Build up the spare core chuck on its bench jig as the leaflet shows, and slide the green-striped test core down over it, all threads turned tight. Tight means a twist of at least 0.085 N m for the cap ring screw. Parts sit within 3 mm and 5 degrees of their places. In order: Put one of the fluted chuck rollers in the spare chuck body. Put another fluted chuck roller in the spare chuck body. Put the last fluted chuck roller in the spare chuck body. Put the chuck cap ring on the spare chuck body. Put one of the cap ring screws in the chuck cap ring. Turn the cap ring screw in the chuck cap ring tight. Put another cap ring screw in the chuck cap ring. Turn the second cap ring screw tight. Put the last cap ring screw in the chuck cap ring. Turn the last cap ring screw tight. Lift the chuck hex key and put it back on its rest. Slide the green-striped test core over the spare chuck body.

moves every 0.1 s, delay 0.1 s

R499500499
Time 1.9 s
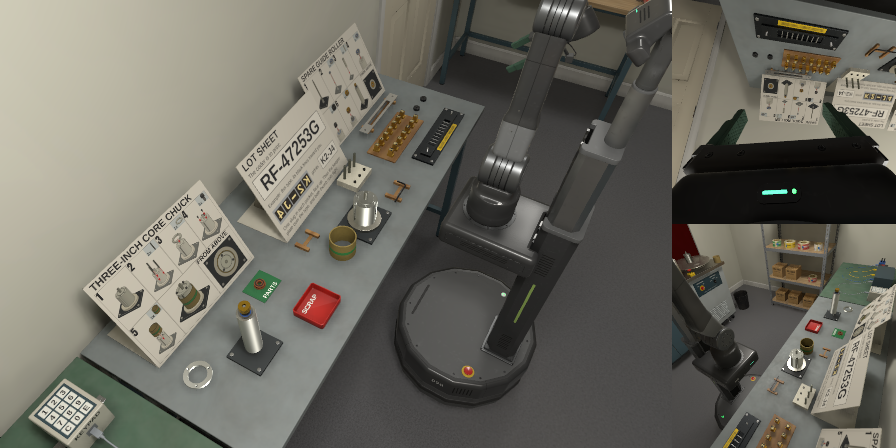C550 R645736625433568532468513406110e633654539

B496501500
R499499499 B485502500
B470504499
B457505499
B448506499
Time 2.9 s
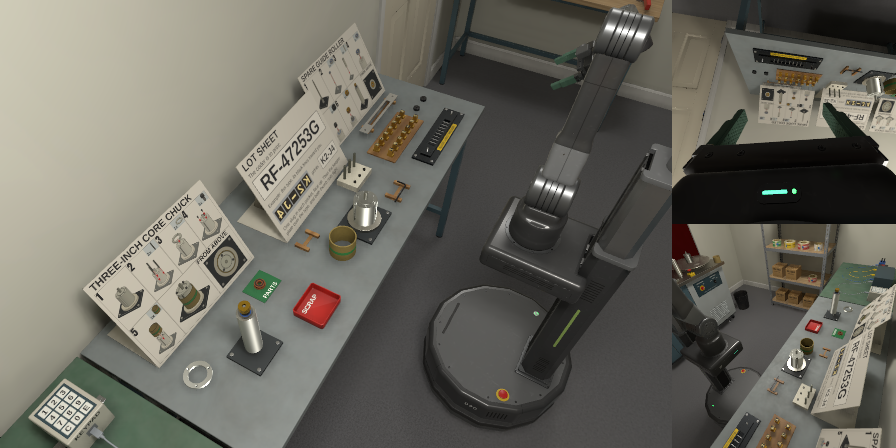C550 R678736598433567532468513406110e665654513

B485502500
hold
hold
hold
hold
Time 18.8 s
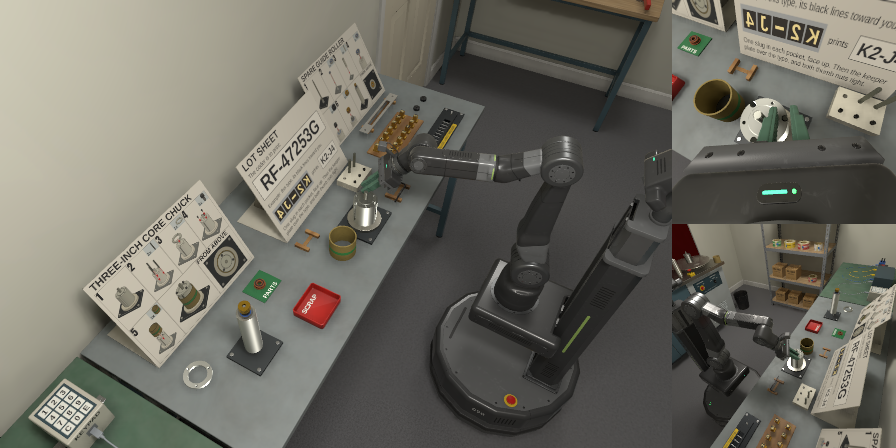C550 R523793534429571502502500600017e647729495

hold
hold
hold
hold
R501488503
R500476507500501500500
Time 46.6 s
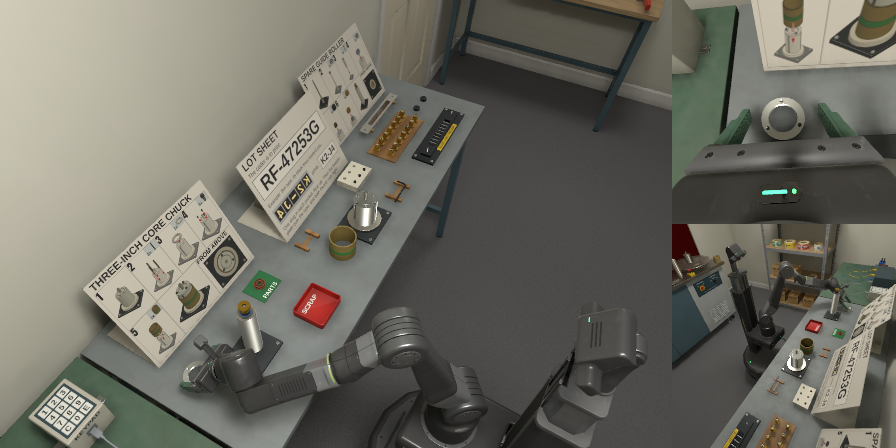C550 R410815397438570534548500588096e532742378

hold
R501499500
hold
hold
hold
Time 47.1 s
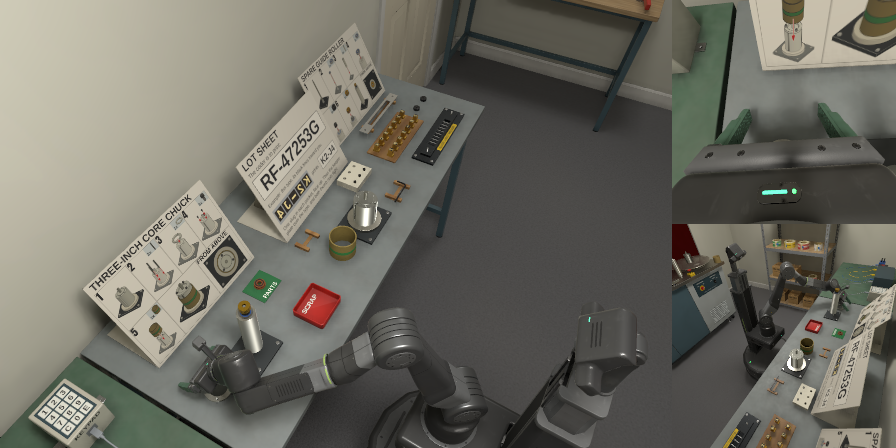C550 R409817397438570534548500588096e531743378

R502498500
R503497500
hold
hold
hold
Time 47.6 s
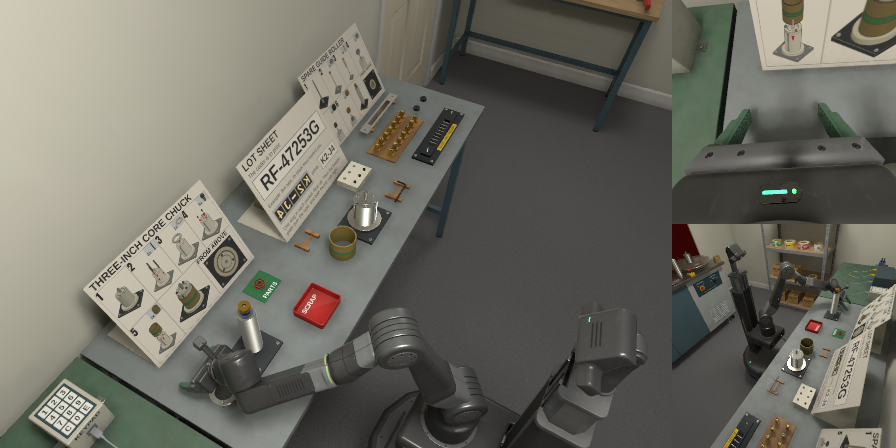C550 R410816397438570534548500588096e532742378

hold
R501499501
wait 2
R509499495
R518499489
R525499485
R527499484
R528499484499500499500
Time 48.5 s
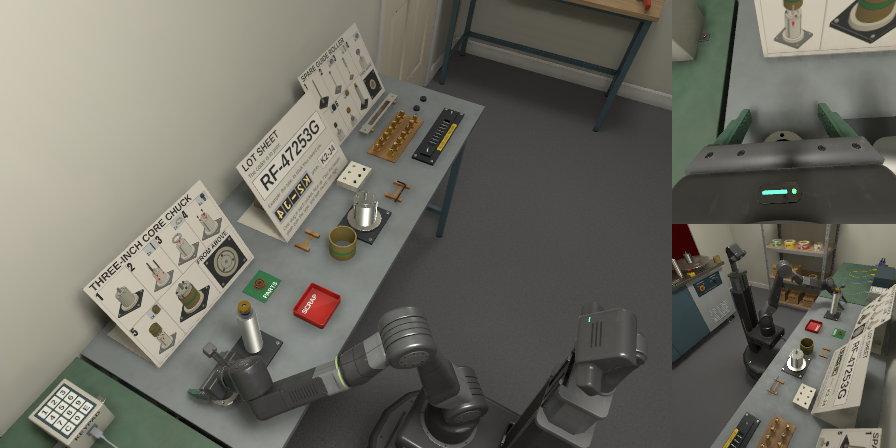C550 R419816391437570534547500588096e539739377

R527500485
R521500488
R515500492
R508500496
hold
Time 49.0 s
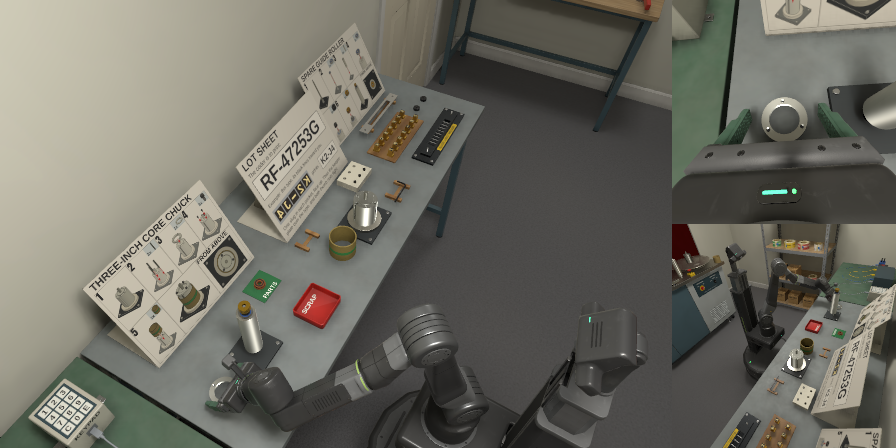C550 R429817385438571533547500588096e546736376

hold
R501499500
R501500500
R499505501
R498510501
R499510501
R500508501
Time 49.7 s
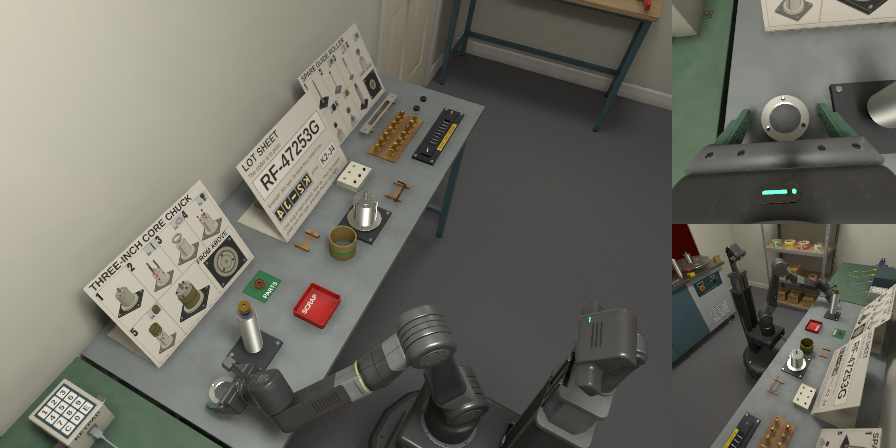C550 R428820385438571533548500588096e544737376

R500504501
hold
R501499500
hold
R501499500500500500460
R501499501500500500460
R501499501500500500460
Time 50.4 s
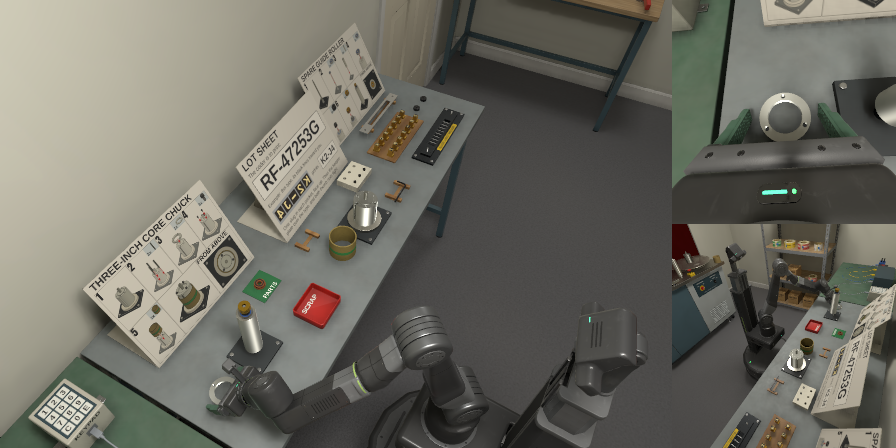C550 R428821385438571533548500588096e544737376

R501499501500500500460
R501499500500500500460
R501499500500500500490
R501499500500500500490
R501499501500500500490
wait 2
R501499500
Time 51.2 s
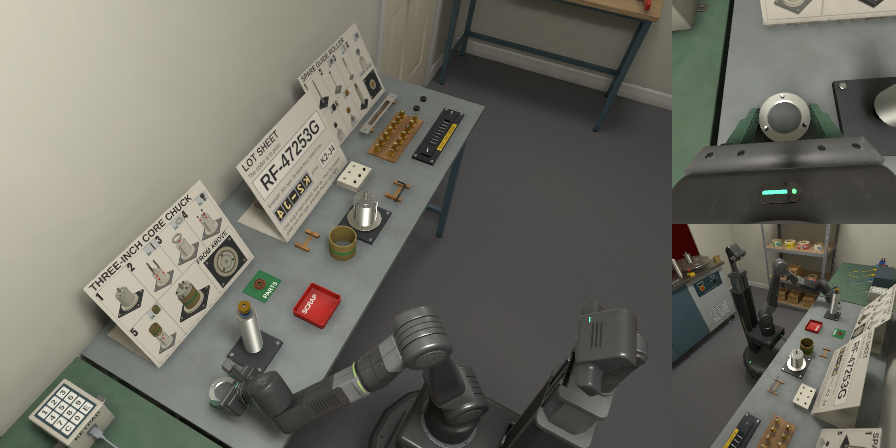C550 R428821385438571534548500588074e544737375

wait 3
R501488500
R502475500499499500500
R504463501499496500500
R504456501500494500500
R505451500500493499500
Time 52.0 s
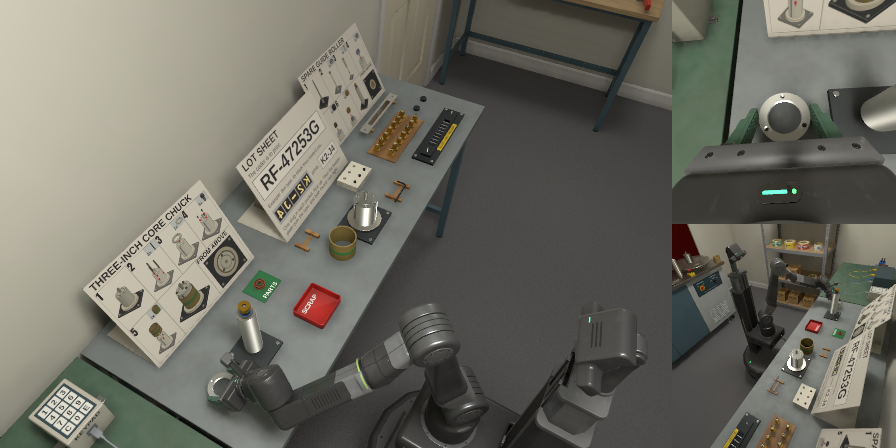C550 R428809385437572530544500590074e551734377

R505450500500493499500
R506450501500493499500
R508451501500492499500
R514452502500491500500
R521456503500490500500
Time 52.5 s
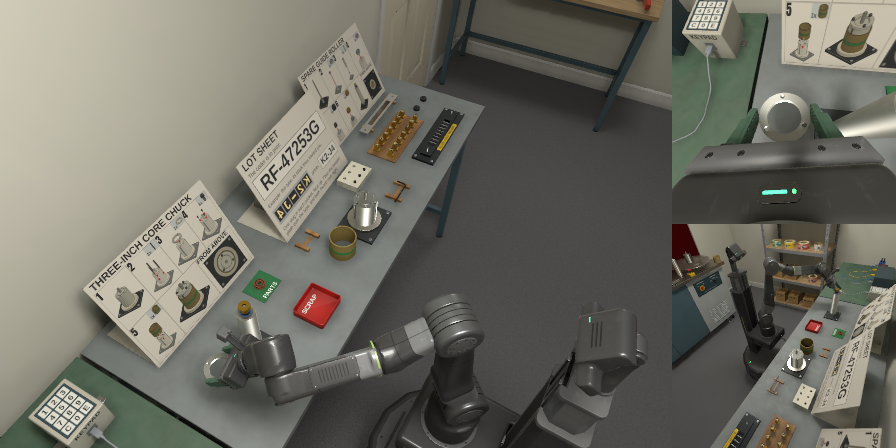C550 R432782385435573521530500595074e563731381

R531465505499491500500
R540475507499492500500
R546488509500492500500
R547502508500491500500
R541518507500491500500
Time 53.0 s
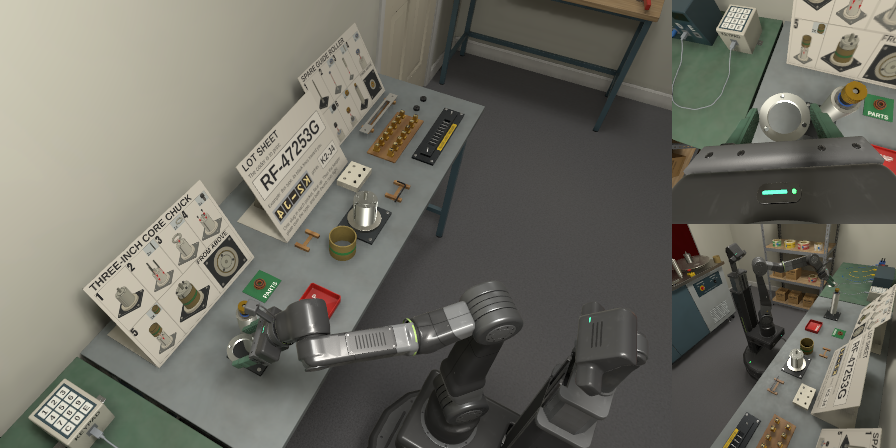C550 R452769388432572509513500599074e587729386

R534530506500491500500
R521540503500491500500
R510546501500491500500
R503546500500493500500
R501541499500494501500
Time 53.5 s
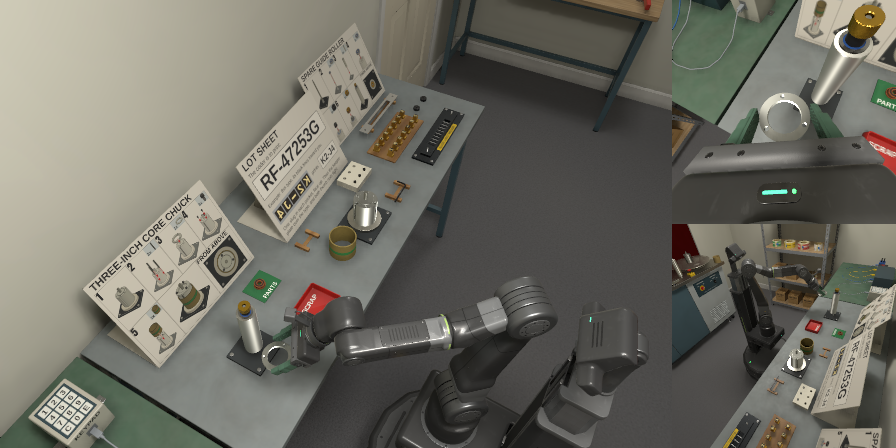C550 R465789389431572497495500600074e596730387

R501531499500495501500
R501520500500497500500
R500509500
R500502500
hold
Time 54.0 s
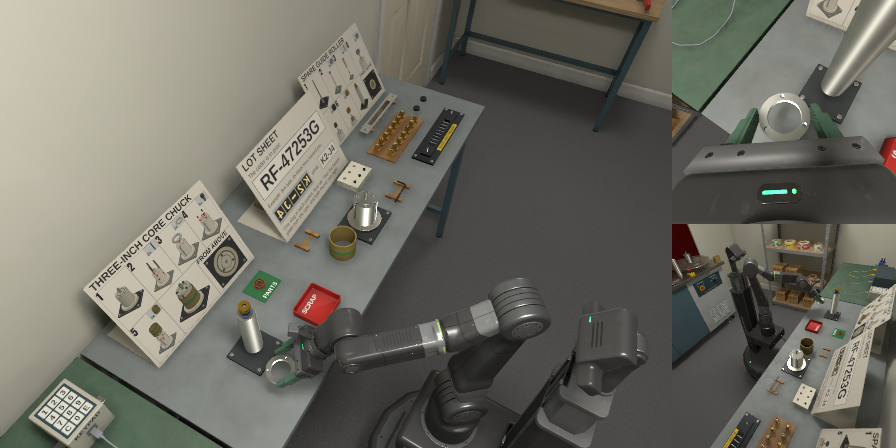C550 R465801389430571492489500599074e593729387

hold
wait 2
R499500500
R499501500
hold
hold
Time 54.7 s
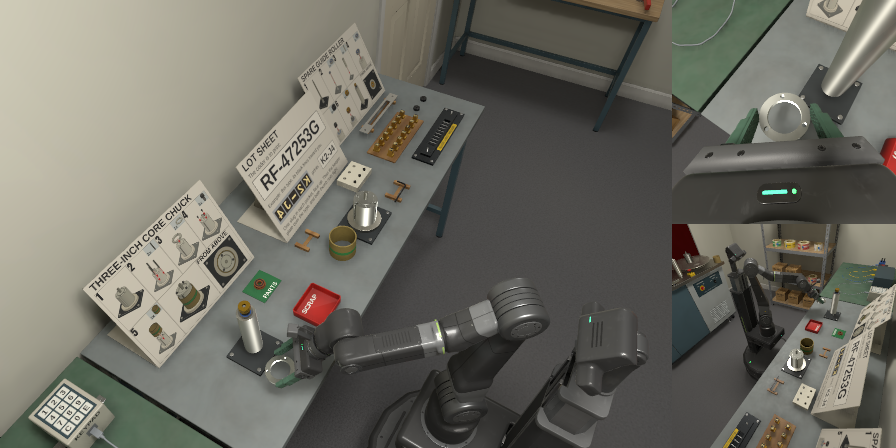C550 R465802389430571492489500599074e593729387

hold
B500498500
B500492500
B499484500
B499476500
B499468500
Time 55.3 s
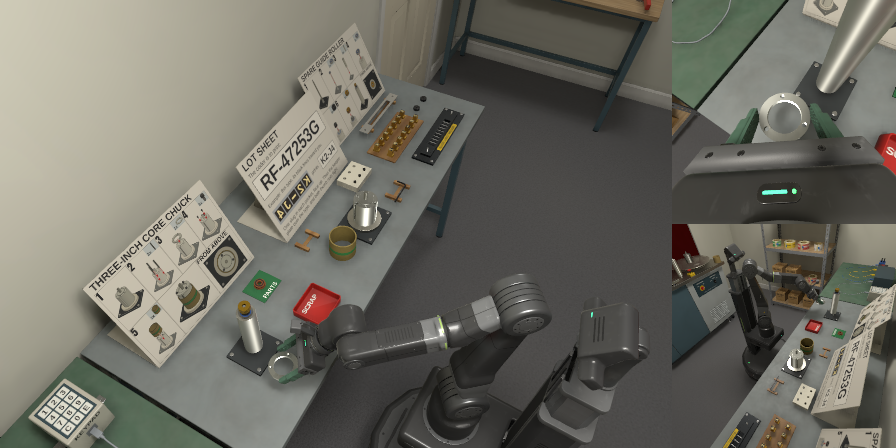C550 R468802394430571493489500599074e596729392

B498461501
B498454501
B498448500
B498443500
B497439501
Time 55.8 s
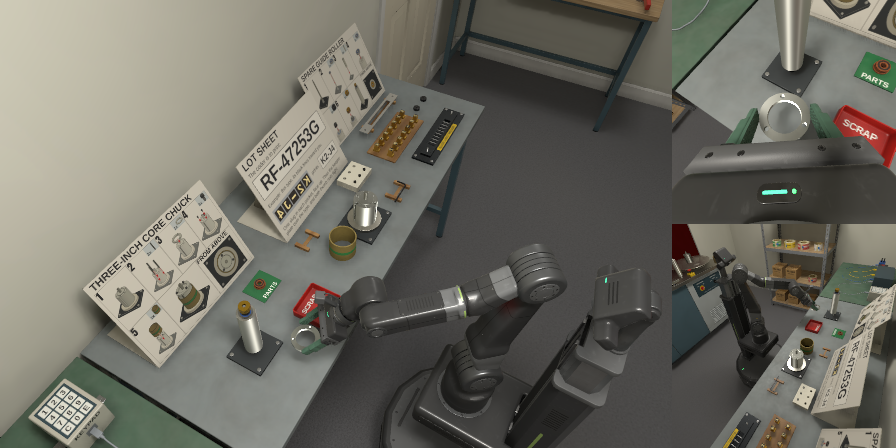C550 R483802416430571492489500599074e611729414

B497436501
B497433501
B498431500
B498431500
B497432501
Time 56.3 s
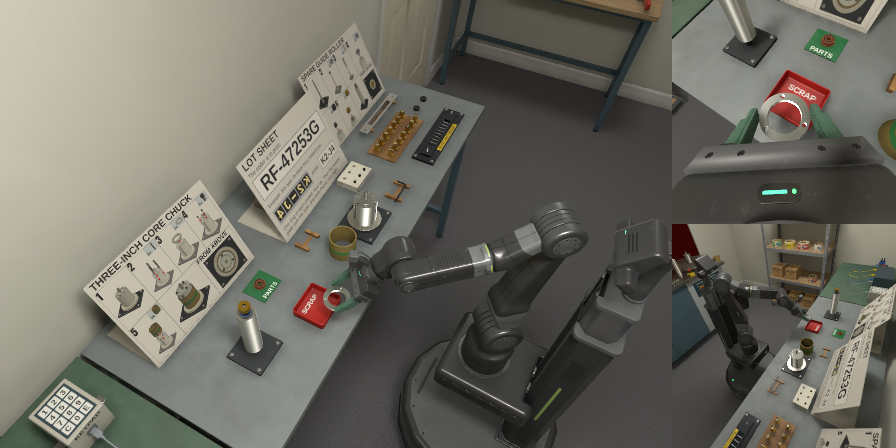C550 R504801446430571492489500599074e632729445

B497433501
B497435501
B497439501
B498443500
B498449500
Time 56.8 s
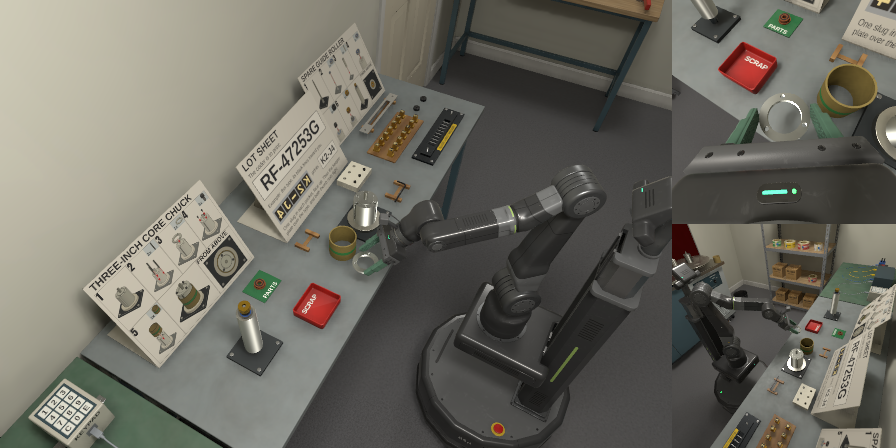C550 R525801475430571492489500599074e652729474

B498455500
B498461501
B499468501
B499477500
B499485500
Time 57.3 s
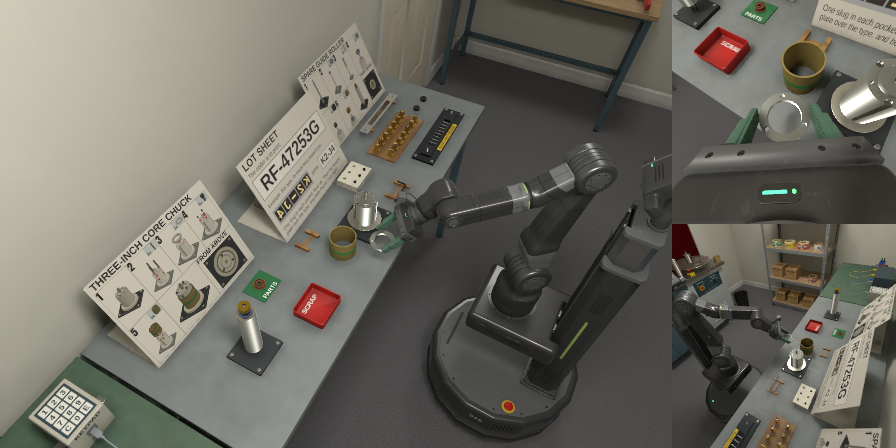C550 R536801491430571492489500599074e664729490

B500493500
hold
hold
hold
hold
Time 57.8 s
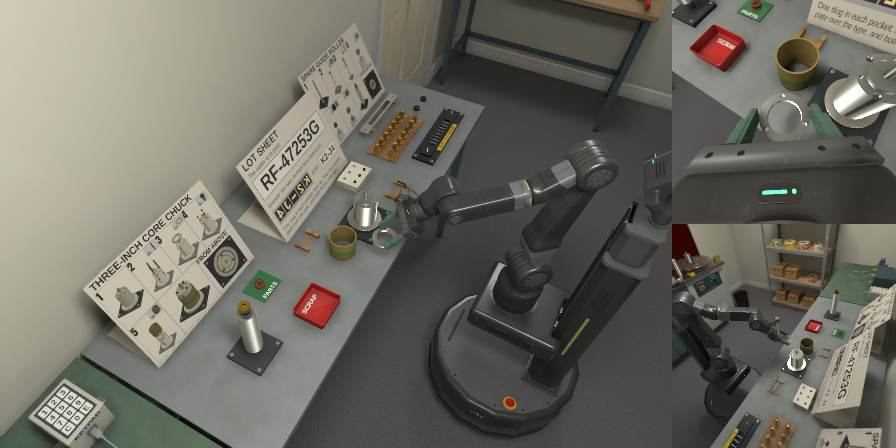C550 R537802492431571492489500599074e665729492

R499490503500504500500
R498479507500508499500
R496469512500513498500
R493465519500517498500
R489468529500520499500
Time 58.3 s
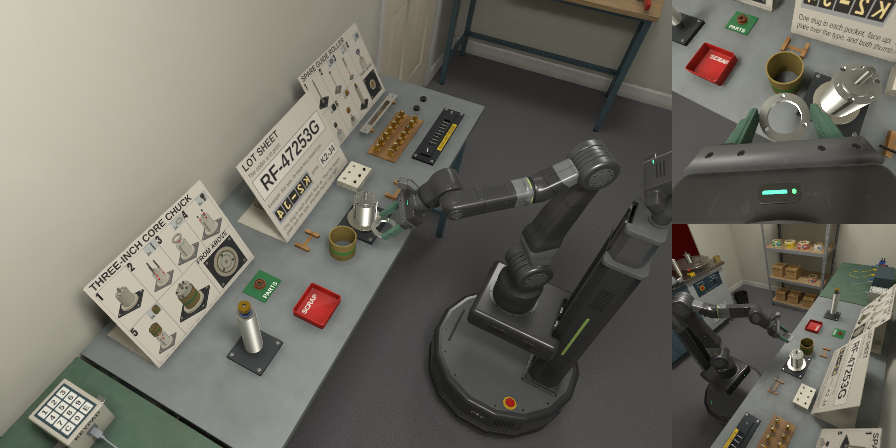C550 R535789498432573505507500600074e665729492

R485476538501521500500
R483486543501520501500
R482495545501519502500
R482500543501518502500
R484505538501515502500
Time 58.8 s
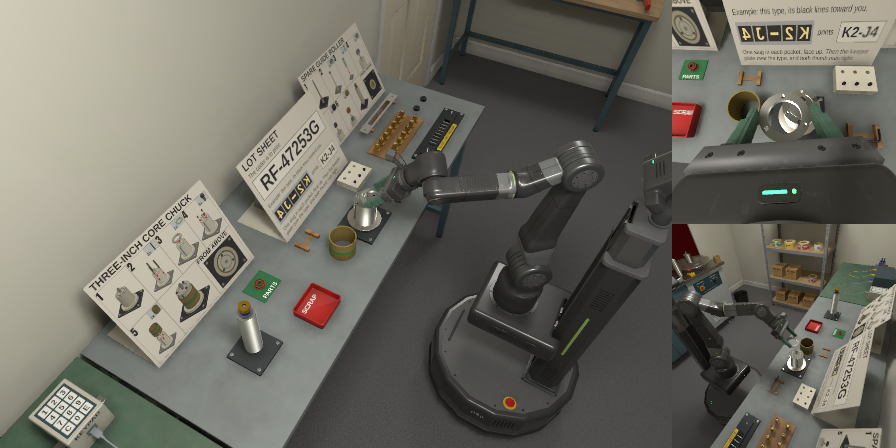C550 R526782521438572530543500590074e653729490

R491514523501510501500
R498521508501504501500
R501521501501501501500
R501516500
R501509500
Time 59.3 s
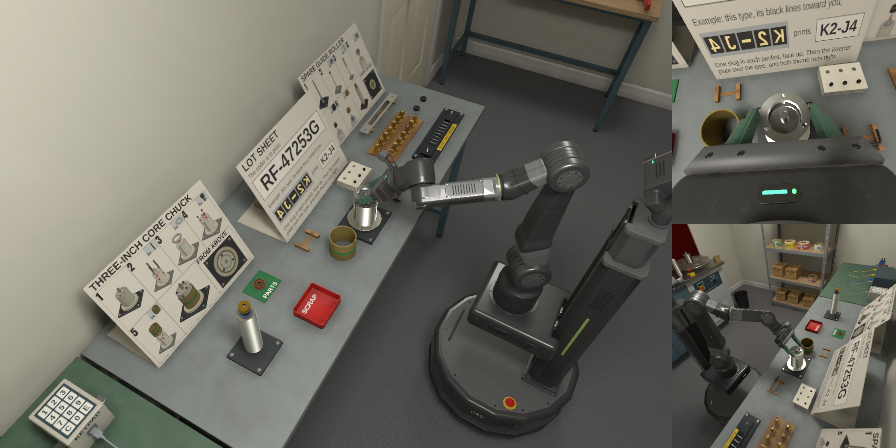C550 R524792527440571537552500586074e647729491

hold
hold
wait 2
R501501500
R501502500
R501503500
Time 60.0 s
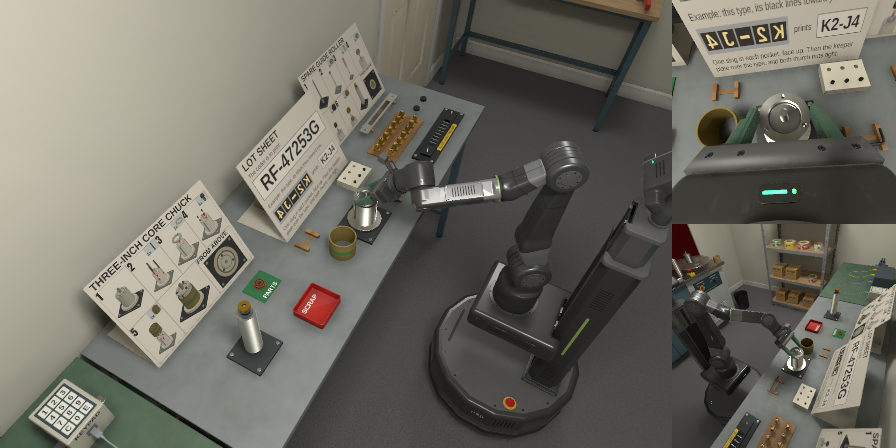C550 R524793527440571536552500586074e647729491

R500504500
R500504500
hold
R501501500
hold
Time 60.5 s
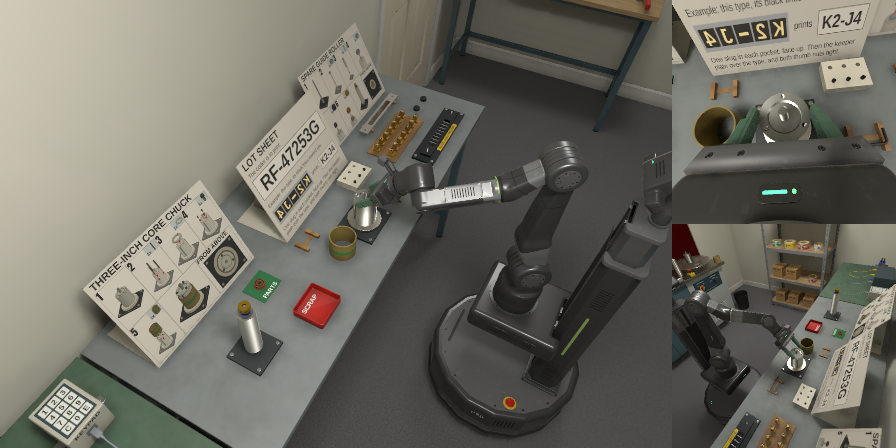C550 R524794527439571536552500586074e646729491

hold
R501500500499500499512
hold
R500499500500500500500
R500499500
hold
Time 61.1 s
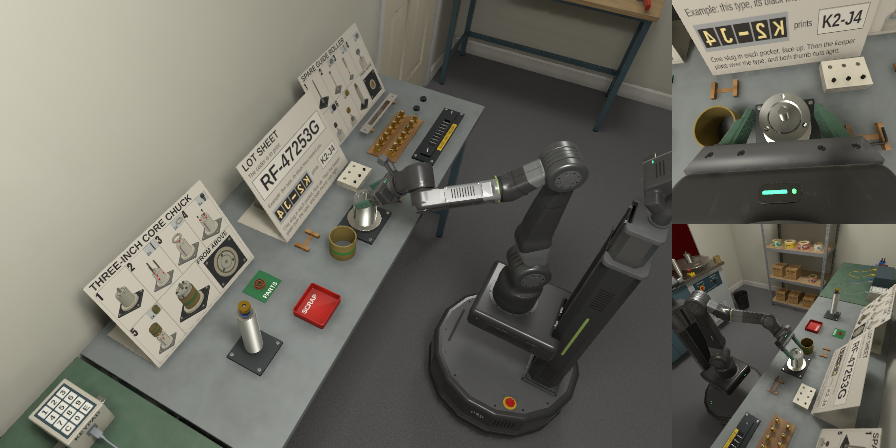C550 R524794527440571536552500586086e646729491

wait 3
R501488500
R500477501500500499500
R499472509501497496500
R497474518503493492460
R496484526505486485460
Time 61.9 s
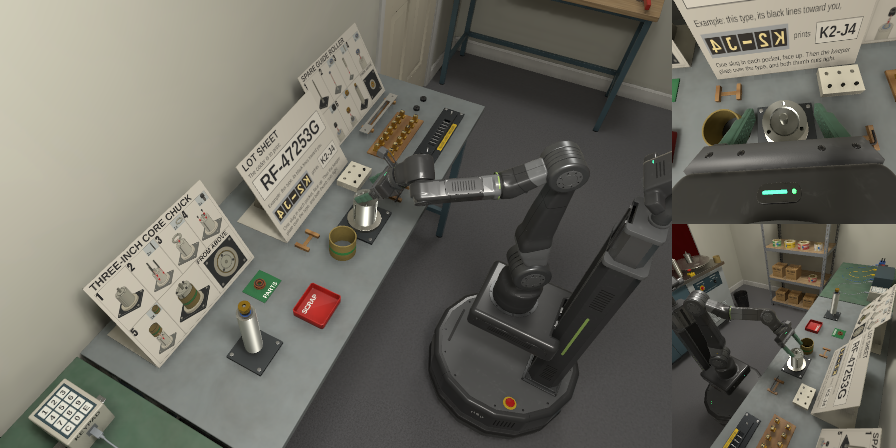C550 R523785529442573535548497587086e646729491

R495495533506480479460
R493500540506477478460
R492502544505476479460
R492504545503475479474
R493507543502473479500
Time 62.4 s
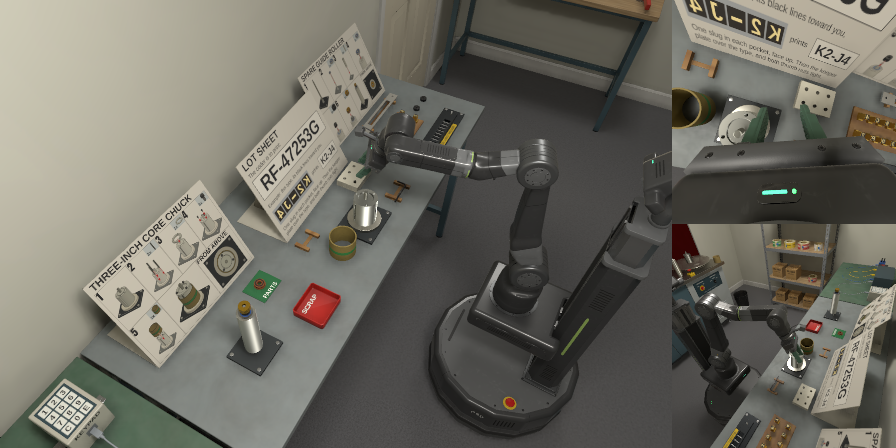C550 R520783550462590522505478597046e623734500

R495516537501472480500
R497525529499472481500
R500535517498472483500
R502543507497473485500
R504541501496476487500
